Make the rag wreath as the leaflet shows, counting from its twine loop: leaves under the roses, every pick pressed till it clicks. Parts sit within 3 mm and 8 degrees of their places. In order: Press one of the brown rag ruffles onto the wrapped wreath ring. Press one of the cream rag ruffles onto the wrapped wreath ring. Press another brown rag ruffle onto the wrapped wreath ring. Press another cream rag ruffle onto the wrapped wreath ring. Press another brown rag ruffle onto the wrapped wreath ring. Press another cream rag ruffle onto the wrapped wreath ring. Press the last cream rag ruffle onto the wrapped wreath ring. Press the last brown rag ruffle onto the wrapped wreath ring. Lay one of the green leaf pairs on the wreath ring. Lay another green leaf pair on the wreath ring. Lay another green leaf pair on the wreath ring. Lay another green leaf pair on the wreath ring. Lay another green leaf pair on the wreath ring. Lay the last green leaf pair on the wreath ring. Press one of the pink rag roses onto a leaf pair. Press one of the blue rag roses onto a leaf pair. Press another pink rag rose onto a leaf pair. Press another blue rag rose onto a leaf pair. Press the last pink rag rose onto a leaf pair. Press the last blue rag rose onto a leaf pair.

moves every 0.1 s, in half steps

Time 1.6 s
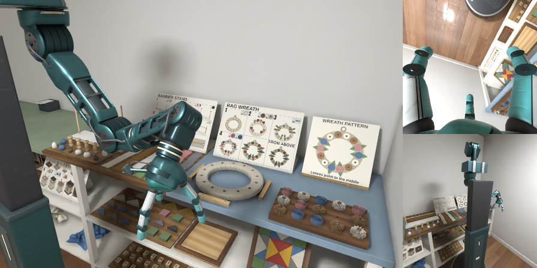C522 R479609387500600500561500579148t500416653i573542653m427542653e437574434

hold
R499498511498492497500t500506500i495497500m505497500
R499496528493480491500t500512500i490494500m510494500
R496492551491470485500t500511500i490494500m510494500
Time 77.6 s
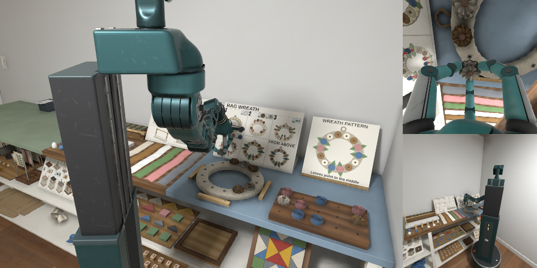C522 R524643550500600500424499435038t500473652i524514651m476514652e498596475

R509534498m527481484
R507536499m527481484
R504532499m527481484
R502526499m527481484
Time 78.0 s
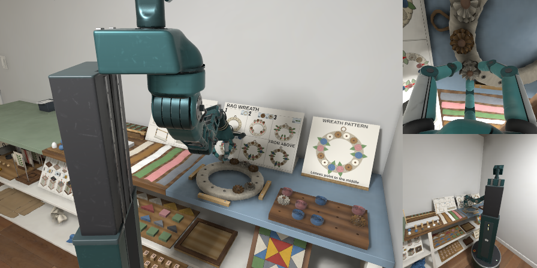C522 R526651550500600500424500434038t500473652i524514651m476514652e499598474

R502516499m527481484
Rm527481484
R500500500m527481484
Rm527481483
R500502500m527481483
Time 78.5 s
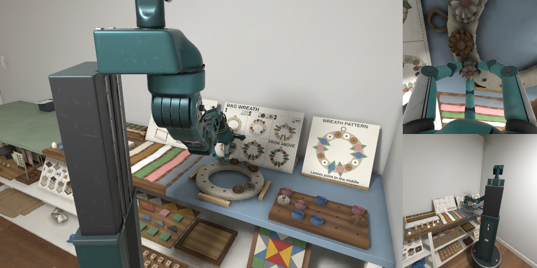C522 R526653550500600500424500435038t500473652i524514651m476514652e499598474

R500512500m527481483
R500524500m527481483
R500526500m527480483
R499528498t500525487i472484484m528480482
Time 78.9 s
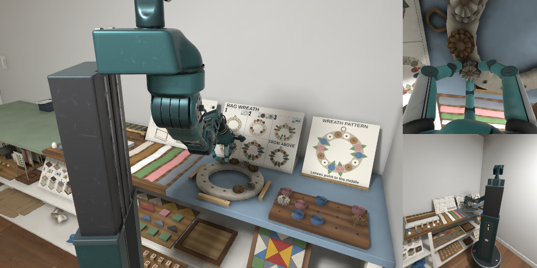C522 R526655550501600501424501434038t500473652i524514651m476514651e499598474

R500530500t500528485i469482481m532478479
R500532500t500531483i465480476m536479475
Rt500532483i464479475m538478474
R500528500
R500518500
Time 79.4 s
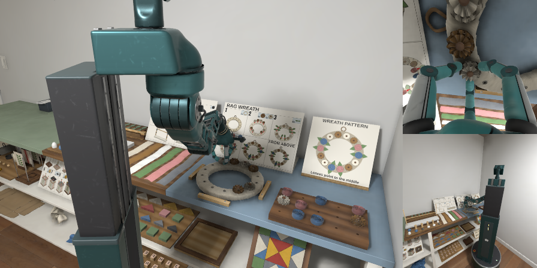C522 R526655550501600502424502435037t500474652i524514651m476514651e499598474

R500508500
R500496500
R500486500
R500486500
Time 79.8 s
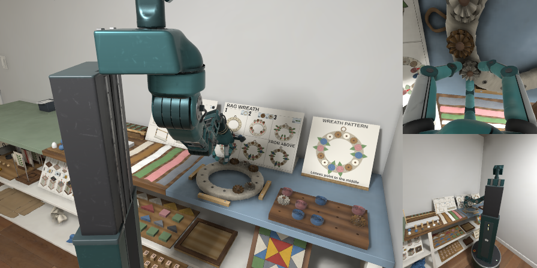C522 R526654550500600500424500435038t500474652i523514651m476514651e499599473

hold
R499494498
hold
hold
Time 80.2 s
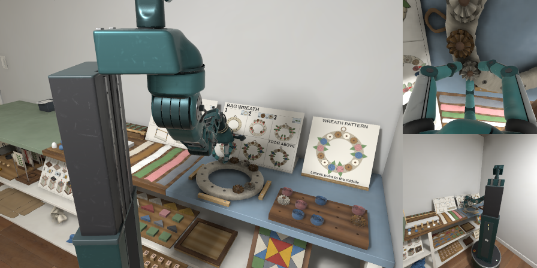C522 R526653550500600501424501435038t500474652i524514651m476514651e499599473

hold
hold
hold
R502508499t500517493i480488490m521488490
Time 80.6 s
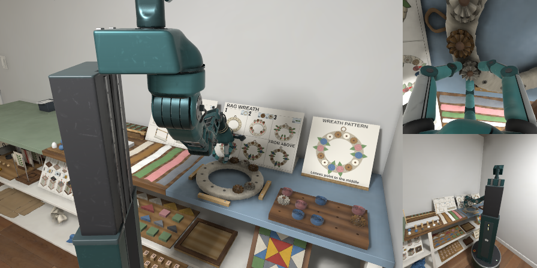C522 R526653550500600501424501435038t500473652i524514651m476514651e499599473

R502518499t500501500i499500500m501500500
Rt500499500i501500500m499500500
R499502498t500499500i501501500m499500500
R500488500t500499500i501501500m499500500
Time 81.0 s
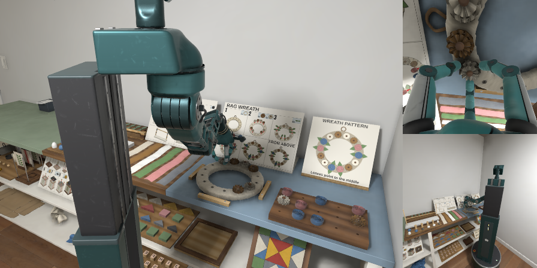C522 R526654550500600501424500435043t500471652i526515652m474515652e499598474

R500470497t500498500i502501500m499501500
R509452485500504500500t500497500i503502500m497502500
R521448466500508500500t500496500
R542466440500510500500t500497500
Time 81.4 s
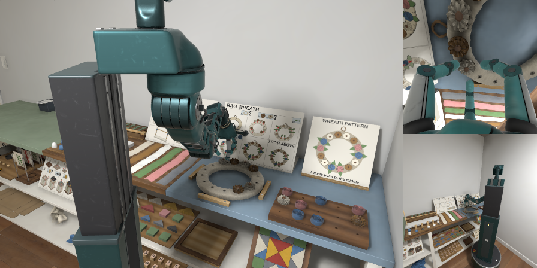C522 R529645545500600501422501438049t500467652i528516652m471517652e500600472

R558490418498510501500t500498500i502501501
R566504406498510501500
R568504405497510500500t500499500
R567504403497510500500m499500500
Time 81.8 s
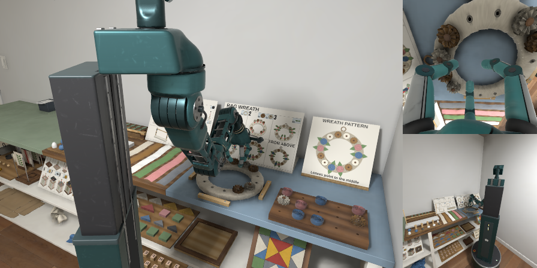C522 R543645525500600501417501444052t500466652i530517653m471517652e505611459

R565504404500510500500
R568504405500510500500
R568504405498510501500
R568504405497512500500
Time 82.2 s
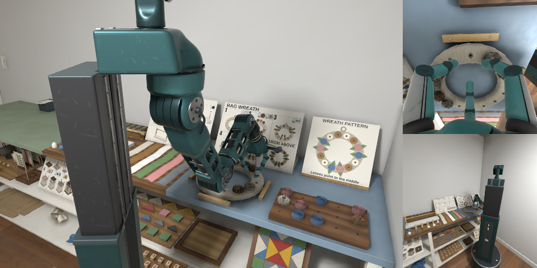C522 R558646504500600501413500450053t500465652i530517653m470517652e510618447

R566504406499512498500
R566504406500510500500
R565504407498510501500
R559504413497510500500
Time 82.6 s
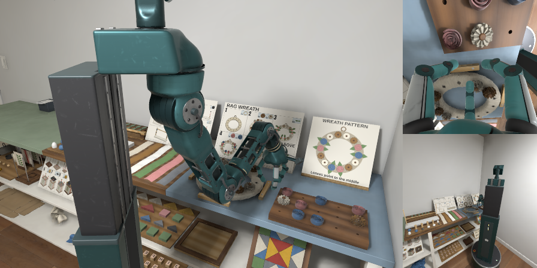C522 R572647484500600501409500457053t500465652i530517653m470517652e514621437

R551502425499508498500
R540502444499506498500
R526502462500504500500
R513502480
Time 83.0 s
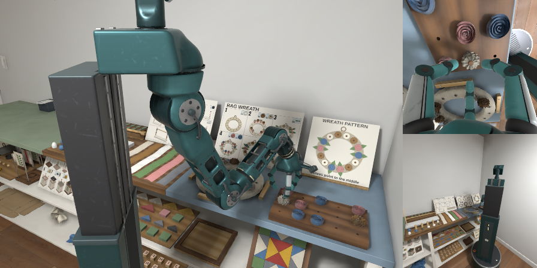C522 R579647473500600501408500461053t500465652i530517653m470517652e517622431

R504500495
hold
R500500500
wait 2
R502516499
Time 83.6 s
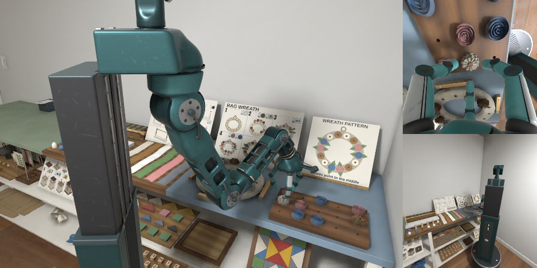C522 R579647472500600501408500461053t500465652i530517653m470517652e517622431

R500534497497502500500
R500540497
R500536500
R500522500
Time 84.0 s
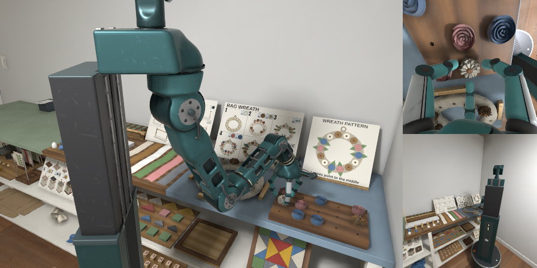C522 R580655472500600499408500462053t500465652i530517653m470517652e515623429

R500508500
hold
R500500500
Rt500503500i497498500m502499500
R500500500t500508500i495497500m507496500
R500502500t500505500m509495500
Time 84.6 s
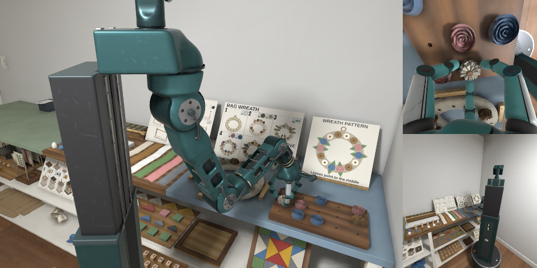C522 R579656472500600499408500462047t500469653i528516653m472516652e514623429

Rt500505500i495497500m504498500
R500502500t500501500i498499500m499500500
Rt500513495i485491493m515492493
R500498500t500524489i472484483m529483483
R500482500t500525488i470482482m531482482
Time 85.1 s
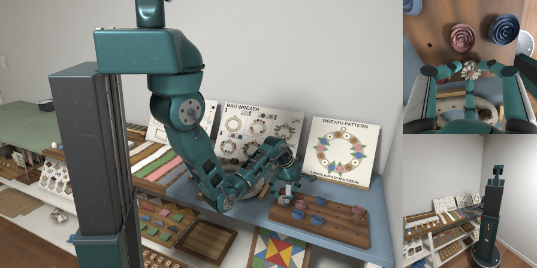C522 R579656472500600499408500462038t500473652i524514652m476514652e514623429

R500462500t500527486i467481479m534481478
R500442500t500529484i464479476m536479475
R492432503t500530483i463479474m538478473
R461440518t500530484
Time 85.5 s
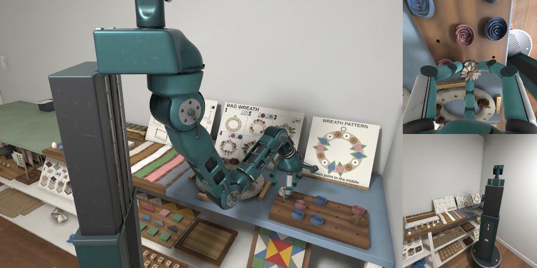C522 R579645472501600500408500462037t500474651i524514651m476514651e517621432

R427460534i463479474
R405480543
R397494547
R396504548
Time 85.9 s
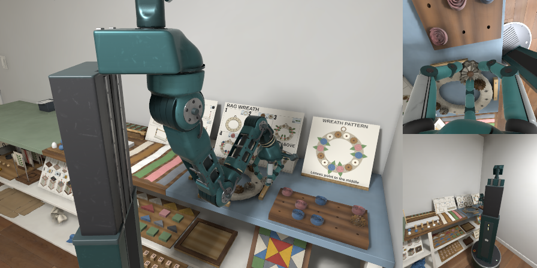C522 R563639479501600500408501462037t500474651i524514651m476514651e510623435

R397506547
R397506547
R397506547
R397506547
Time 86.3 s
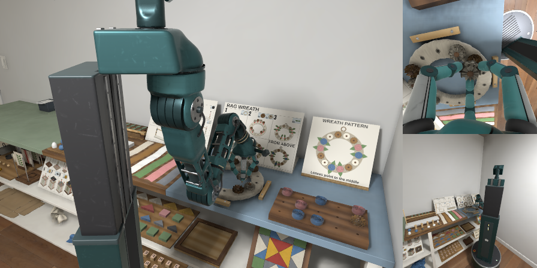C522 R538640491501600499407501462037t500474651i524514651m476514651e499624438

R396506548
R396506548i465481476
R399506546501500502500
R408504541
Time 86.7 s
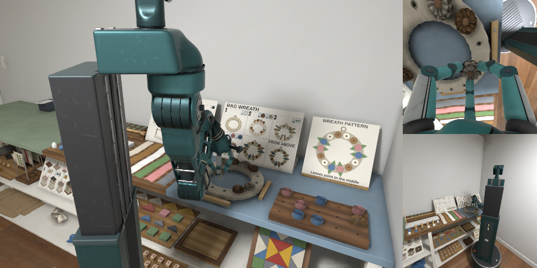C522 R515642502501600500408501462036t500475651i522513651m476514651e491623443

R421504536
R441504528
R459502519i464481475
R477500510i464481475
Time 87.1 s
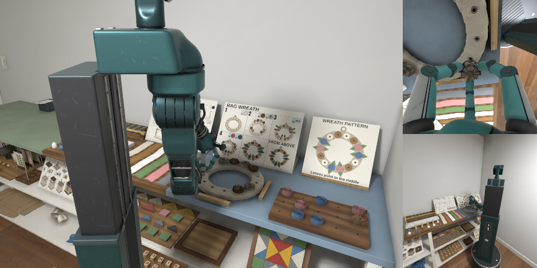C522 R502643508501600500407501462036t500475651i523513651m476514651e485622447

Ri464481475
Ri464481475
Ri463481475
Ri463481475
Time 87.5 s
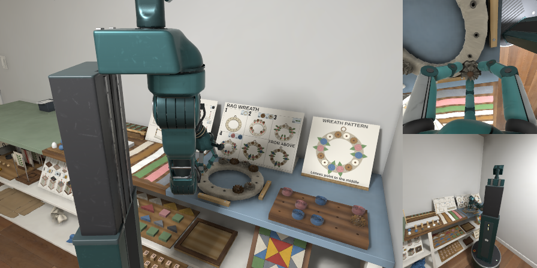C522 R501643508500600500407500462037t500475651i523513651m476514651e485622447

Ri463481475
Ri463481474m538478472
Ri462481474
R502502499i462481474
R508514497i462481474
R511526494i462481474
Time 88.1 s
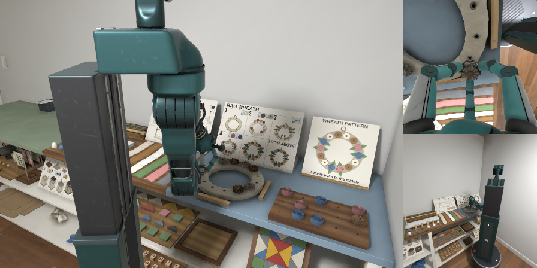C522 R502645508500600500408500462037t500475651i524514651m476514651e485622446

R511532494i462481474
R509532495500498500500i462481474
R505530496i462481474
R502526499i462481474
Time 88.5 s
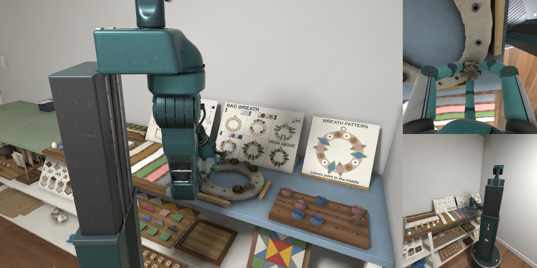C522 R503651507500600500408500461037t500475651i524514651m476514651e486624442

R500516500i462481475m538478473
Ri462481475
R500500500i462482474m539478472
Ri462482474
R500502500i462482474
R500512500i462482474
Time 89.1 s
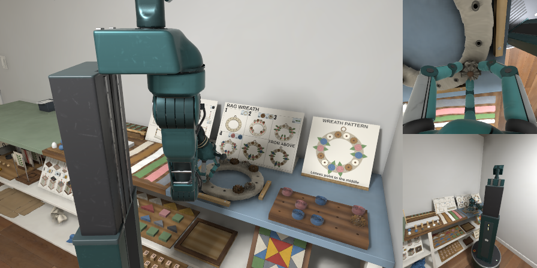C522 R503653507500600500408500461037t500475651i524514651m476514651e486624441

R500524500i462482474
R502526499i461482474
R502526499t499529485i461482475m538478473
R500528500
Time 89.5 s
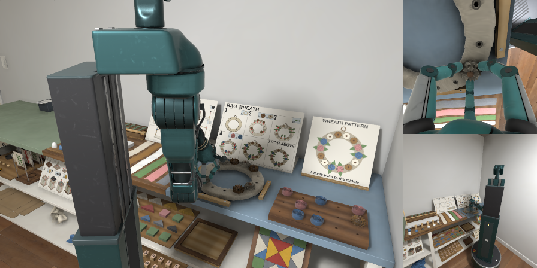C522 R503655507500600501408501461037t500475651i524514651m476514651e486625440

R500530500
Rt500529484i463479475m537478475
R502528499
R502518499
R502506499
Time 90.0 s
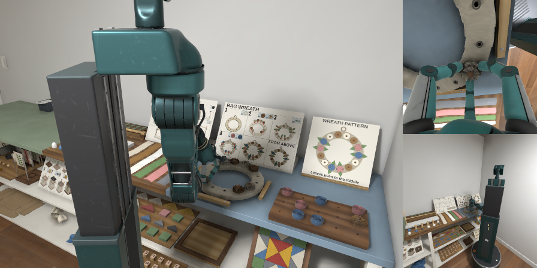C522 R503655507500600501408500461037t500475651i524514651m476514651e486625440

R500496500
R499486498
R500486497
hold
